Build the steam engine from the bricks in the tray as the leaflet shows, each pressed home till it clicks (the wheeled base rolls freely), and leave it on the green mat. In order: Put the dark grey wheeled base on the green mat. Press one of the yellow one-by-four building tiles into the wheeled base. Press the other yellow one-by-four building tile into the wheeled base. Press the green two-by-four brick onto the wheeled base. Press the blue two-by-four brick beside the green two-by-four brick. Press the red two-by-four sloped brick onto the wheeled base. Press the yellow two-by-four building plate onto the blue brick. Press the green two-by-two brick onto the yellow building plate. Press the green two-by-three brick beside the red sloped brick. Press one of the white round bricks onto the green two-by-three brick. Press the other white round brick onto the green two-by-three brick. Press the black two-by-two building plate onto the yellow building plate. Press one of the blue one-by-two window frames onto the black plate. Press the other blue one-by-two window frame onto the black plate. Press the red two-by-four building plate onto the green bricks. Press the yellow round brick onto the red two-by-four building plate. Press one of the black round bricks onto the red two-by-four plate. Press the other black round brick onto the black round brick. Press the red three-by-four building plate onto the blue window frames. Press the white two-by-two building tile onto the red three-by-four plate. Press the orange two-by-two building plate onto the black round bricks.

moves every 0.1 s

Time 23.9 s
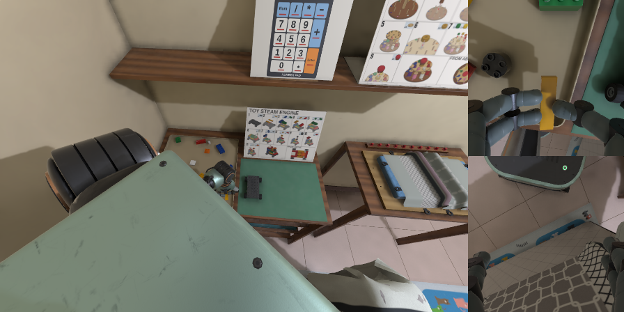C556 R570746186500600500548500587126t500425646i512574647m488574647e537619163 L492706336500600501600500497010t500515630i512488630m488488631e439624281 E544556

L522489506500551500500
L522493507500552500500
L521496506499552500500
L520498506500552500500
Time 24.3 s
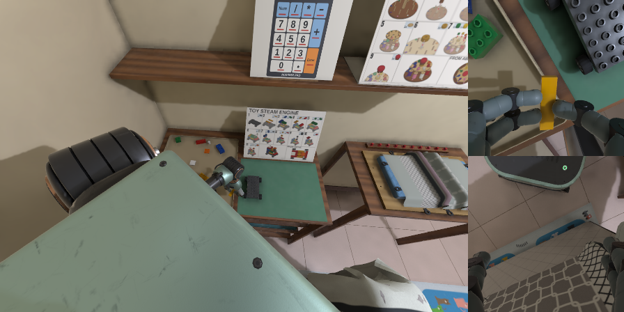C556 R570746186500600500548500587126t500425646i512574647m488574647e536619163 L500703338500600500578500438010t500515630i512488630m488488631e447625282 E544556

L519498506500551500500
L519499505500551500500
L519499505500550500500
L519499505500552500500
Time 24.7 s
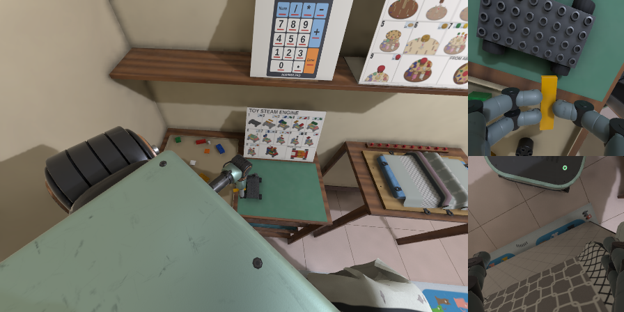C556 R570746186500600500548500587126t500425646i512574647m488574647e536619163 L508703341500600500518500402010t500515630i512488630m488488631e455626284 E544556

L519499506500552500500
L519500505500551500500
L520500505500551500500
L521499505500551500500
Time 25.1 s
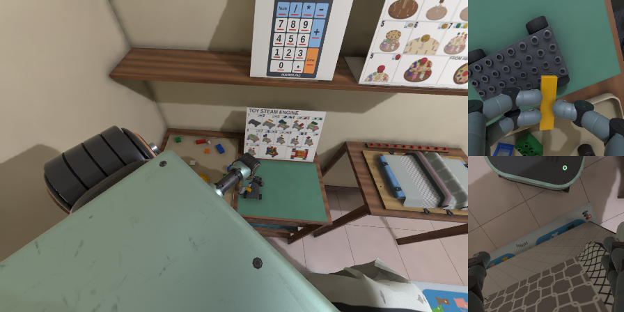C556 R570746186500600500548500587126t500425646i512574647m488574647e536619163 L517703343500600500440500420010t500515630i512488630m488488631e463626287 E544556

L522499506500551499500
L523499507500550499500
L524499507500548500500
L524499507501544500500
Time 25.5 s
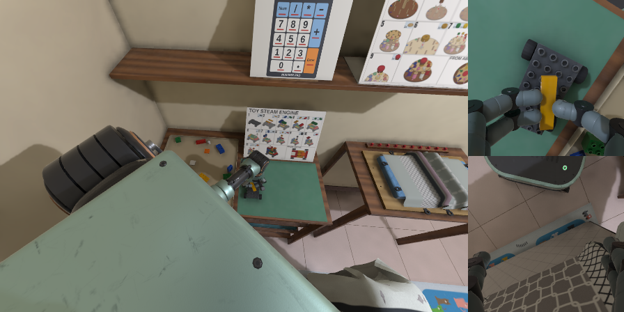C556 R570746186500600500548500587126t500425646i512574647m488574647e536619163 L527703346500600500403500476010t500515630i512488630m488488631e472625290 E544556

L521499506501535500500
L517499505500526500500
L509499502500513500500
hold
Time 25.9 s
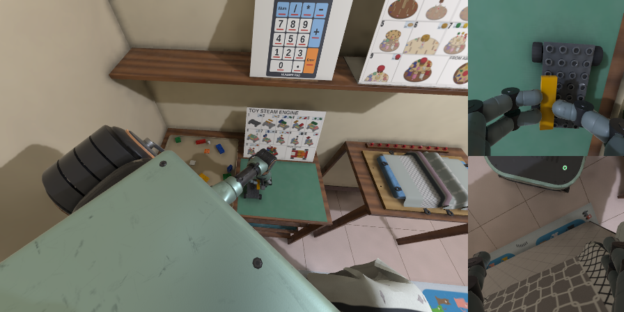C556 R569746186500600500548500587126t500425646i512574647m488574647e536619163 L533703348500600500400500507010t500515630i512488630m488488631e479623293 E544556

L499499499
hold
hold
hold
L500505499501501506500i500504499m500507496
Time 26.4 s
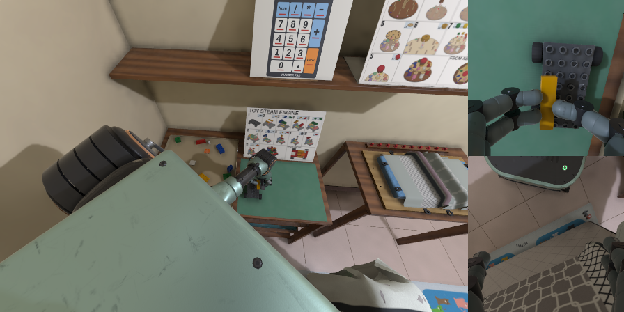C556 R570746186500600500548500587126t500425646i512574647m488574647e536619163 L533703348500600500400500507010t500515630i512488630m488488631e479623293 E544556

L500510499502501512500
L501513499502501511500
L500512499501501507500
L499508499
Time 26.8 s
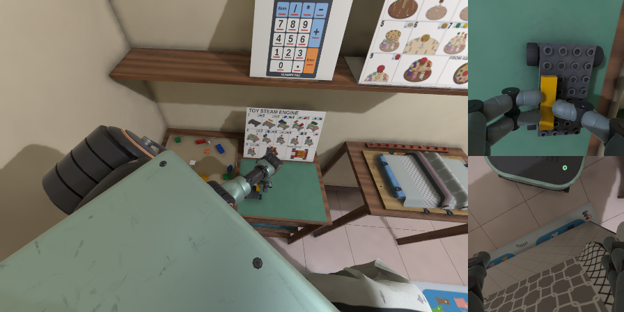C556 R569746186500600500548500587126t500425646i512574647m488574647e536619163 L532708348486599502401486508010t500515630i512488630m488488631e486621296 E544556

hold
hold
hold
L499500500499500500500
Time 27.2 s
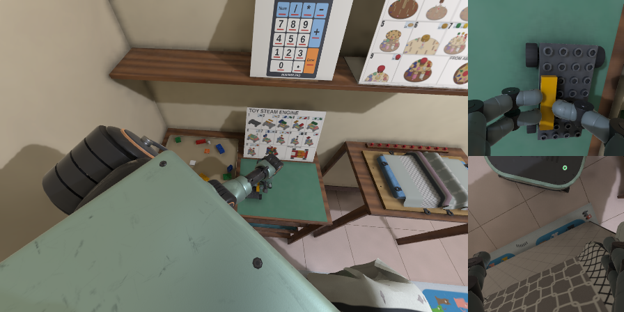C556 R570746186500600500548500587126t500425646i512574647m488574647e536619163 L533709348486599502401486509010t500515630i512488630m488488631e487620296 E544556

L499502501
L499503501499499501500
L499504500
L499503499500500500500
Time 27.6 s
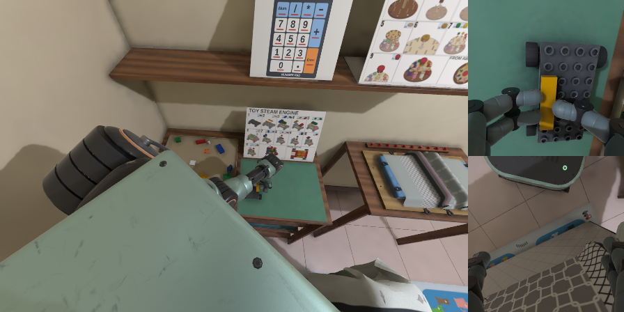C556 R569746186500600500548500587126t500425646i512574647m488574647e536619163 L532710348485599501401485508010t500515630i512488630m488488631e488619298 E544556

L499503499
L499505499
L499506499
L498507499
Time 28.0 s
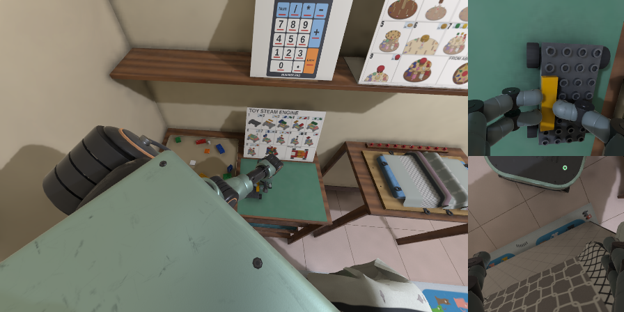C556 R570746186500600500548500587126t500425646i512574647m488574647e536619164 L533711349485599502401485508010t500516629i512489630m488489629e489619299 E544556

L498508499
L498507499
L498508498
hold
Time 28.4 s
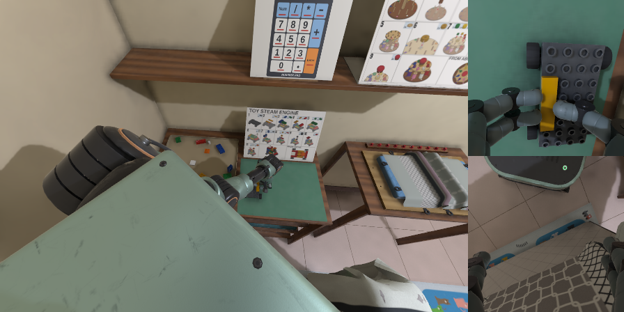C556 R570746187500600500548500587126t500425646i512574647m488574647e536619164 L533712349485599502401485508011t500516628i512489630m488489629e490619300 E544556

L498508498i500505498m500506498
hold
hold
hold
